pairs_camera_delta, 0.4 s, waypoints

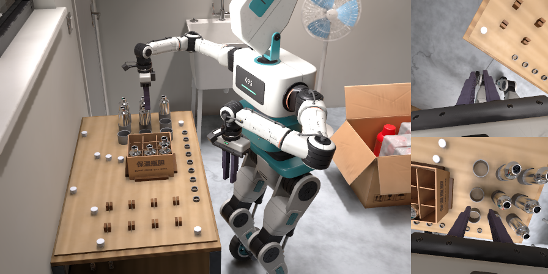R -267 -149 2102, 1 86 51, -13 -50 85, 46. L 84 140 1590, 0 86 52, -75 -34 57, 20. Base. Camera 1145, 0 -86 -51

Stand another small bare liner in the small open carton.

R: position x=-28 y=-20 z=+69 rotation rx=+0.3 ry=-0.1 rz=+0.2 | L: position x=+0 y=+0 z=+0 | base forward=+0 left=+0 turn_left=+0.0
